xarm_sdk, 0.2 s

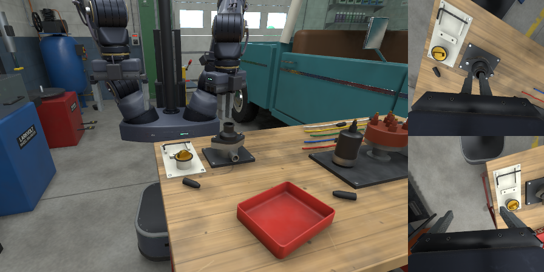R 483 -105 1016, 0 0 -100, 0 100 0, 110. L 487 175 983, 0 0 -100, -52 86 0, 15. Base. Camera 1081 47 1187, -91 10 -41, 11 99 0
right.set_servo_cartesian([483.4, -105.3, 1016.4, -179.9, -0.1, 180.0])
right.set_gripper_position(850)
left.set_servo_cartesian([487.2, 175.3, 983.1, 180.0, -0.2, -148.9])
left.set_gripper_position(113)
base.move(0.0, 0.0, 0.0)

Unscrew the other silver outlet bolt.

right.set_servo_cartesian([483.3, -105.1, 1016.5, -180.0, -0.1, 180.0])
left.set_servo_cartesian([491.1, 154.6, 980.2, 180.0, -0.2, -177.1])
base.move(0.1, 0.0, 0.0)
